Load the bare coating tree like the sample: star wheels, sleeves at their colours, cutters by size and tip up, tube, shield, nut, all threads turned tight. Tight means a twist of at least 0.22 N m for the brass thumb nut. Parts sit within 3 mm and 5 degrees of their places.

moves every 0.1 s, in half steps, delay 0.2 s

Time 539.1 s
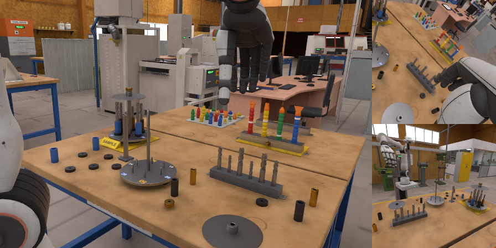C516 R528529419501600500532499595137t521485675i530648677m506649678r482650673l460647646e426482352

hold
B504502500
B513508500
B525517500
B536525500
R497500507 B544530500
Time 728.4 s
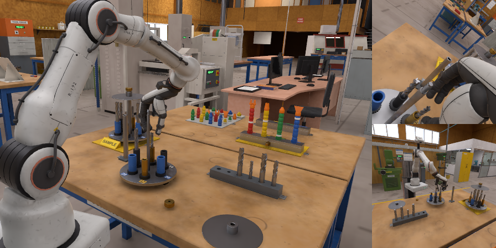C516 R472588535496600503425495566039t521537677i533596678m509596678r486557592l469555584e445493435

R609480457498552499500
R617498460498552499500
R620508463497552498500
R618514464498550496500
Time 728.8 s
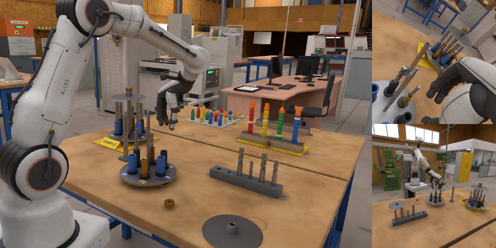C516 R487581528498600503448496585039t521536677i534596678m509596678r486557593l469555584e444489426

R622516467498550496500
R621514464498550496500
R620512463498550496500
R621510461498550496500
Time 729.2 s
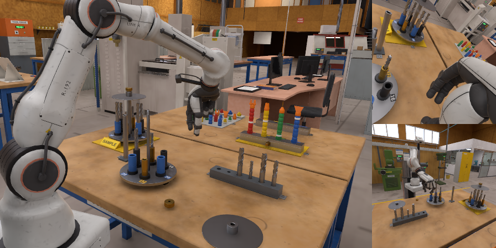C516 R517583519498600502489498599039t521536677i534596678m509596678r486557593l469555584e449490423

R621512461498548496500
R621512458498546496500
R616514457498544496500
R613518455498542496500
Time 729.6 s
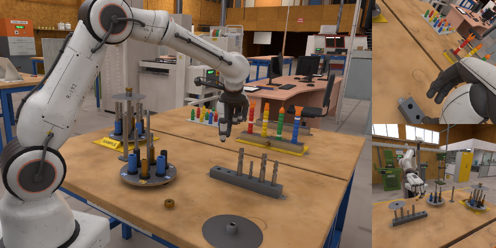C516 R543586511498600501526500596039t521536677i534596678m509596678r486557593l469555584e457494423

R605520456498538496500
R580520464499530494500
R551516474501520496500
R525508484
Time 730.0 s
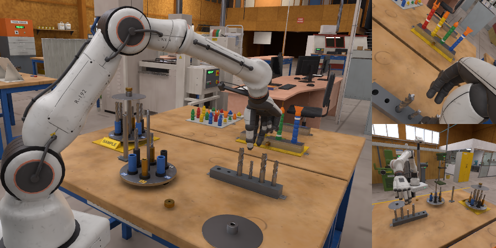C516 R568590501498600500555501583039t521536677i534596678m509596678r486557593l469555584e467499424

R507502495
hold
R494500501498500499500
hold
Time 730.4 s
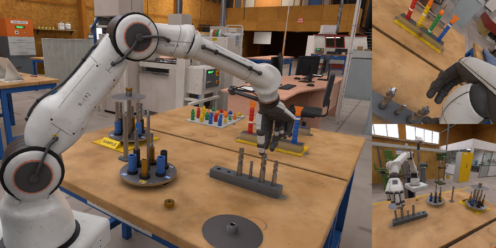C516 R576592498499600501563500578039t521536677i534596678m509596678r486557593l469555584e470501424

hold
R498498499
hold
R498500499t500505500i500495500m500495500
R497504498
R496516499t500505500i500495500m500495500
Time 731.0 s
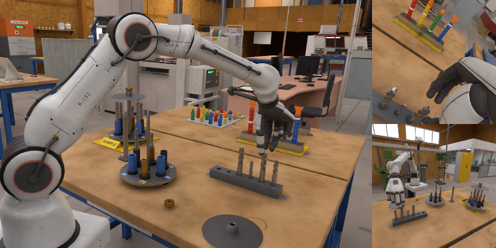C516 R576592498500600500563500578039t521536677i534596678m509596678r486557593l469555584e469501424

R496532499t500504500i500495500m500495500
R498536499t500504500i500495500m500495500
R498526499t500504500i500495500m500495500
R497512498t500504500i500495500m500495500
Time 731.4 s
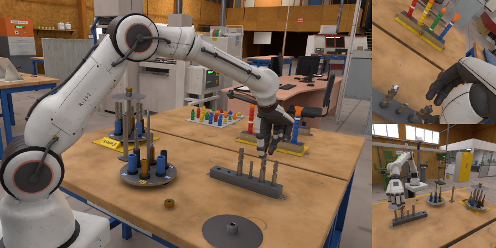C516 R575597498500600500563500578027t521542677i534590678m509590678r486557593l469555584e470502424

Rt500504500i500495500m500495500
R498498499t500504500i500495500m500495500
Rt500504500i500495500m500495500
Rt500501500i500499500m500499500
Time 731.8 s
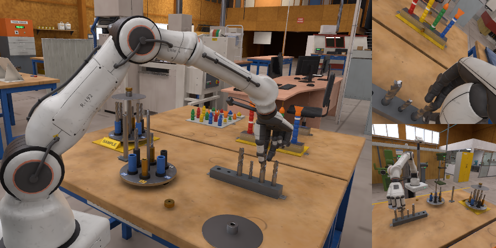C516 R575601498499600500563500578017t521547677i534584678m508584678r486557593l469555584e471503425

Rt501509497i499496498m500497498r500500499l501500499
Rt502518494i498492497m500493496r500500496l501501496
Rt502524492i497489496m500489495
Rt502522492r500500496l501501496
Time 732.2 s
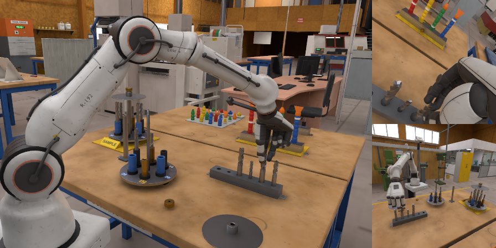C516 R576601498500600500563500578012t521548677i534581678m509581678r486557593l470555584e471503425

R496494499t502516495i498491497m499492496r500500496l501501497
Rt502515495r500500496l501501497
Rr500501496l500501497
Rr499501496l500501497
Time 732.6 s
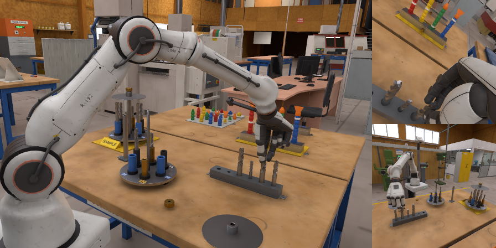C516 R576601498500600500563500578009t521551676i533581678m509581678r486557588l470557579e471503425

hold
R498492499m500493497r499501497l500501497
R498476499
R498458499r500502498l500501498
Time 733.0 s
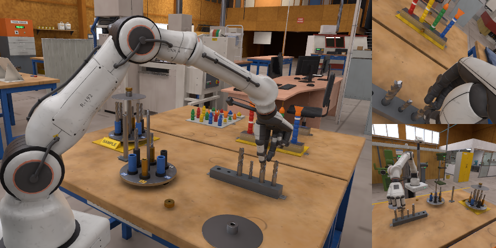C516 R575601498500600500563500578009t521550676i534581678m508580677r486558583l470558575e471503425

R497444498t502517494i498490496m500492496r500502498
R494442498t502520494i498489496m500491496
R485450496500504500500t502522492i498488495m500489495r500502499
R468454492500506500500
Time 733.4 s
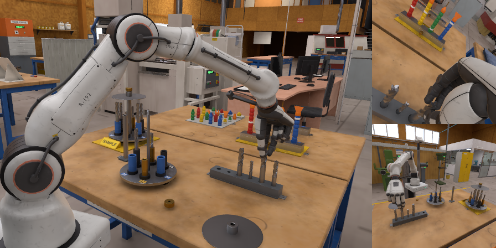C516 R575594498500600500563500578009t521550676i534581678m508580677r486560580l469559573e469501424

R439452487500510500500
R414440482500516497500t502521493i497488496
R397438484500518497500
R392446488500518500500
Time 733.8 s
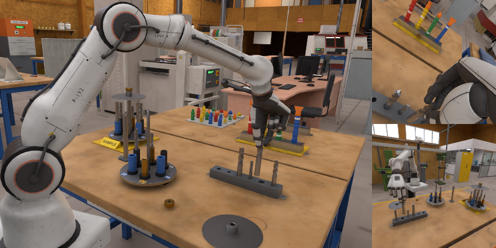C516 R569585496500600501566500575009t521551676i534581678m509581678r486561580l469560573e461495421

R388458495499518502500
R381466505499516502500
R381478515499514502500
R384490523497512500500
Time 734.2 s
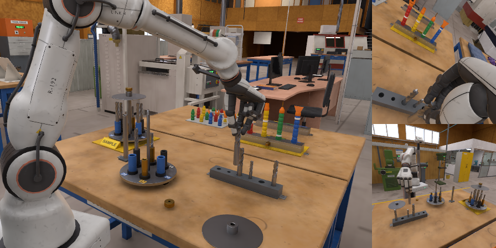C516 R549575494502600502575497566009t521551676i534581678m509581678r486561580l469560573e439485412

R384502533497510500500
R383508537499510502500
R383506537500510500500
R387500532500510500500
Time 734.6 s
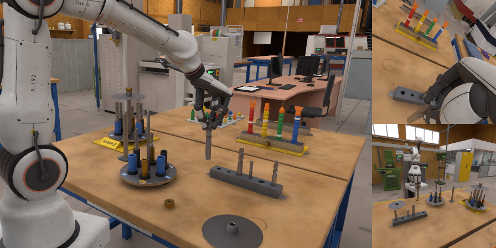C516 R521572499503600502583497556009t521551676i534581678m509581678r486561580l469560573e424482404

R387494530500512500500
R391492528502512501500
R409494524500508503500
R434500519498506503500
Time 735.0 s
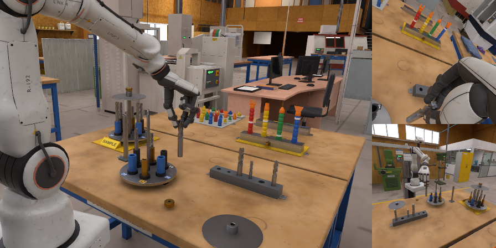C516 R496573506505600502587495549009t521551676i534581678m509581678r486561580l469560573e418481397

R463506511
R488508506500500503500
R500504500
hold
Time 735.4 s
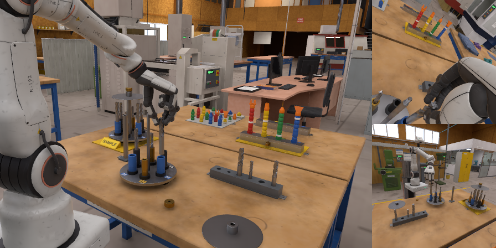C516 R480573511505600502590495544009t521551676i534581678m509581678r486561580l469560573e418481396

R500496497
hold
hold
hold
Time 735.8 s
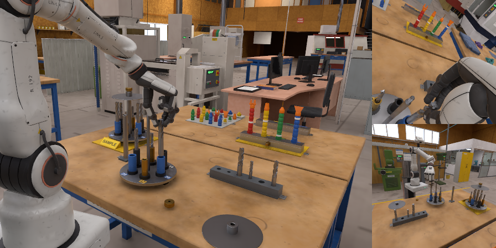C516 R480574511504600502590496544009t521551676i534581678m509581678r486561580l469560573e418481396

R501498498
Rt503521493
hold
R501496498
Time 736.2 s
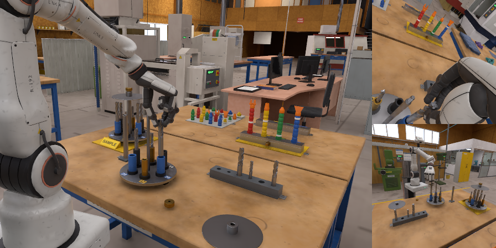C516 R480574511504600502590496544009t521551676i534581678m509581678r486561580l469560573e418481396

hold
hold
hold
R500498497
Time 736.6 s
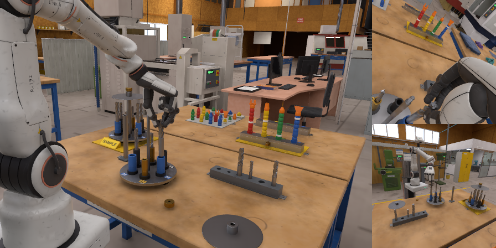C516 R481575511503600502590496544009t521551676i534581678m509580678r486561580l469560573e418481396

R500500497
R500504497
R500506497
R501506498
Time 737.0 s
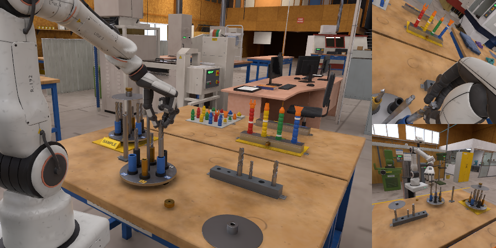C516 R480575511504600502590496544009t521551676i534581678m509580678r486561580l469560573e418481397

R500504500
R498506499
R498506499
R501504498
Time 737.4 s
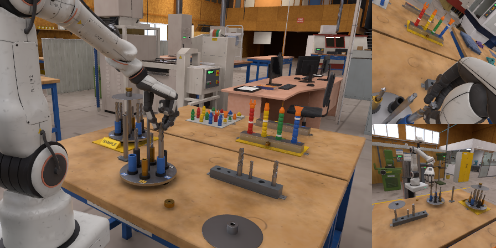C516 R480578511503600502590496544009t521551676i534581678m509580678r486561580l469560573e419481397

R501504498
R500506497
R500506497
R500506497
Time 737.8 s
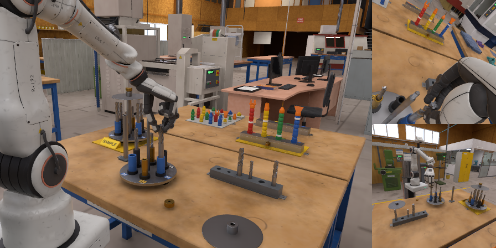C516 R481580511503600502590496544009t521551676i534581678m509580678r486561580l469560573e419481398

R500506497
R500506500
R500506500
R500506497
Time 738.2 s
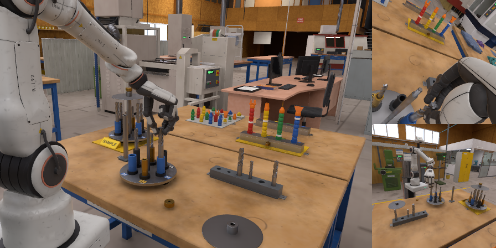C516 R480582510503600502590496544009t521551676i534581678m509580678r486561580l469560573e419481399

R500506497
R501504498
R501506498
R500506497
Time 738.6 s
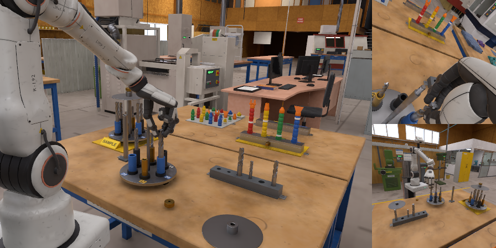C516 R480585511503600502590496544009t521551676i534581678m509580678r486561580l469560573e419481400

R498504499
Rt504521493i497487495
R501496498
R500496497
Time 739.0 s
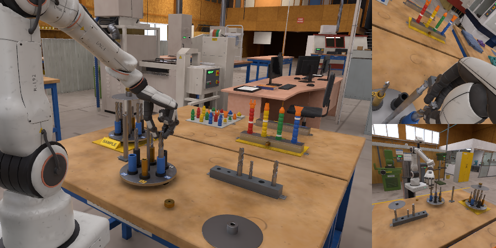C516 R480586511504600502590496544009t521551676i534581678m509580678r486561580l469560573e420481400

hold
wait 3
Rt503520493i497488495m499490495
R501498498t502510497i498494498m500495498
Rt500499500i500501500m501500500
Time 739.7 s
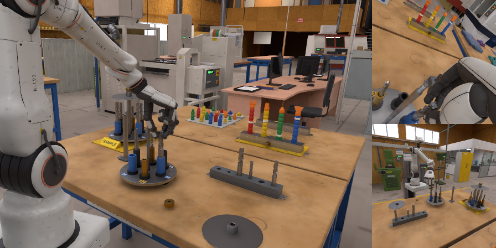C516 R480586511504600502590496544009t522551676i534581678m509580678r486561580l469560573e420481400

R500496497m500501500
R498492499t500499500i500501500m500502500
R498478499t500499500i500502500m500502500
R501464498t500497500i500503500m500503500
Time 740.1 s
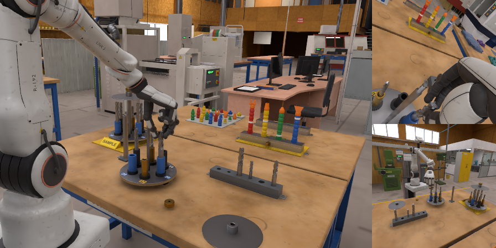C516 R480585510504600502590496544013t522548676i535583678m509582678r486561580l469560573e420481400

R509464495t500491500i500510500m500510500r500500504l500500503
R522472492t500493500i499508500r500499506l501497507
R552478483m500506500r500498505l500498504
R582482474r500497508l501497506
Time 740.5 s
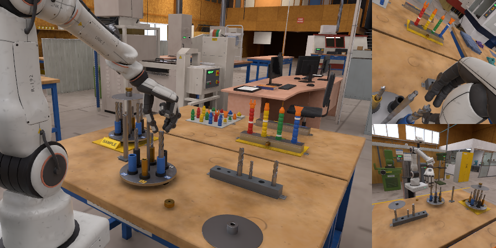C516 R482579510504600502590496544026t522543676i534590678m509589678r486561582l469559575e419481398

R603486467499502502500l501498505
R614490466r500498506l501499505
R615494469500502500500r500500503
R613496470500504500500r500500502l500500502
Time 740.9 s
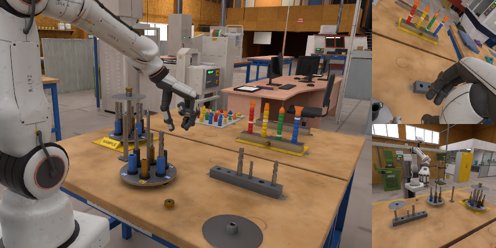C516 R497576505503600501590497544031t522540676i534593678m509593678r486558590l469556582e419481399

R613506478498508499500
R614520486498508499500
R609536492500506500500
R611548496
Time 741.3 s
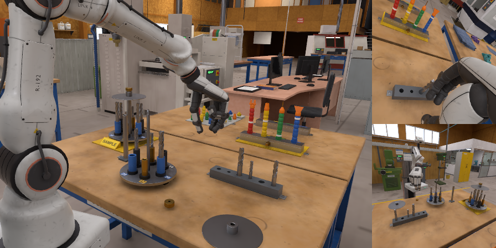C516 R525576499501600500591499541031t522540676i534593678m509593678r486557593l469555585e427482407

R608556499500502497500
R603560506500502497500
R593564515501504498500
R584570523
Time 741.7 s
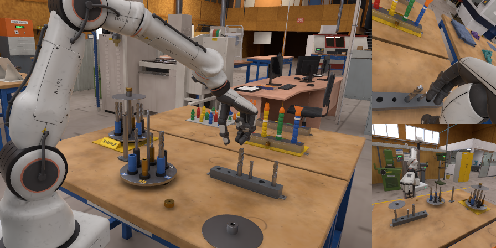C516 R549587499499600500592501539031t522540676i534593678m509593678r486557594l469555585e443487418

R558560526501504496500
R532542523
R512520514i500499500
hold
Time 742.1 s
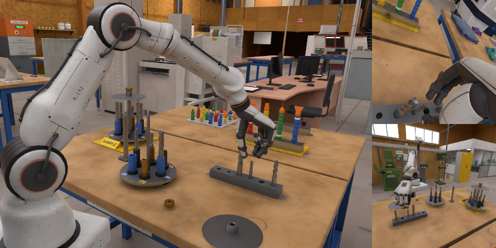C516 R565600503499600499593501537031t522540676i534593678m509593678r486557594l469555585e459496428

R497498500
hold
hold
hold
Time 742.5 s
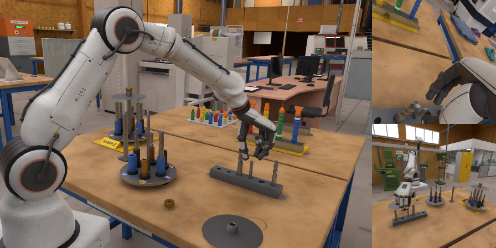C516 R566602505500600500593500537031t522540676i534592678m509593678r486557594l469555585e461498430

R496498499
hold
R497496500
hold
hold
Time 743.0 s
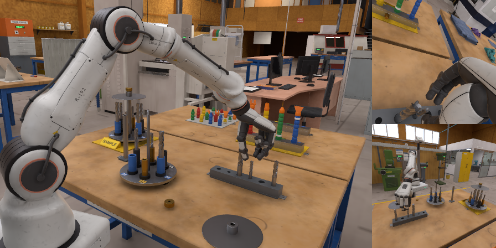C516 R566602505500600500593500536031t522540676i534592678m509593678r486557594l469555585e460498430

hold
R498504496t500504500i500494500m500495500
R498514496
R498528496t499504500i500494500m500494500
R498536499t499504500i500494500m500494500
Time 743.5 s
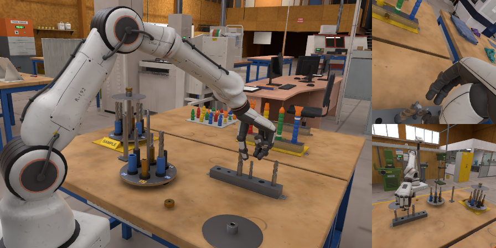C516 R566602505500600500593500537031t522540676i534591678m509592678r486557594l469555585e460498430

R498530499i500494500m500494500
R498518499t500504500i500493499m500494499
R497508498t500504500i500493499m500494499
Rt500504500i500494500m500495500
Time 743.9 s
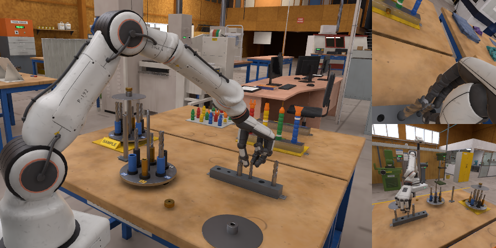C516 R566610505500600500593500537015t521546676i534582679m509583678r486557594l469555585e462500432

Rt500504500i500496500m500496500
Rt500504500m500495500
Rt500502499m499499499
Rt501506498i499497499m499498498r500500498l501501498
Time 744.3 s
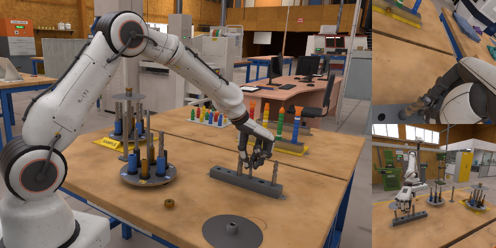C516 R566611505500600500593500536005t521550677i534575678m509577678r486557594l469555585e463500432

Rt501508497i499496498m499497498r500500496l501501496
Rr500500496
R498494499t500507498i499496499m500496499r500500496l501501496
R498476499r500500496l501501497
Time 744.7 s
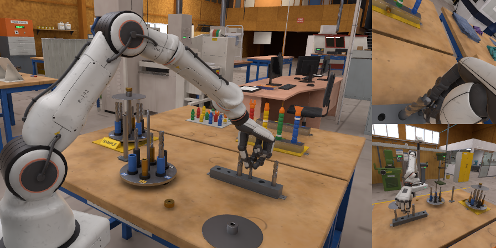C516 R566611505500600500593500536001t522552676i534573678m508576677r486557591l470556583e463500432

R498458499r499500496l501501497
R498446499t500508498m500496498r499501496l500501497
R497444498500502500500t500509498m500495498r500501496l500501497
R488440496500508500500t500510497i499496498r500501496l500501497
